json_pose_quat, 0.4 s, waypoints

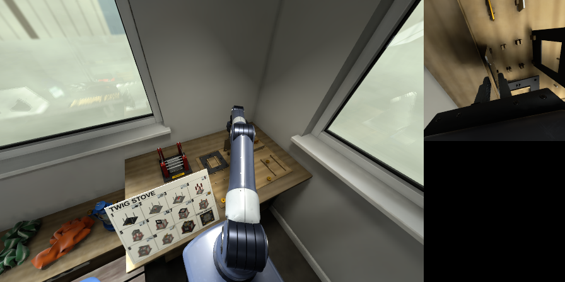R 641 -336 117, 0 10 -99, -100 -1 0, 19. Base. Camera 17 117 813, 66 -31 -69, -43 -90 0
{"arm": {"position": [0.641, -0.336, 0.117], "rotation": [0.035, -0.710, 0.703, 0.036], "gripper": 0.019}, "base": [0.000, 0.000, 0.000]}

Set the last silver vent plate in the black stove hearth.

{"arm": {"gripper": 0.000}}
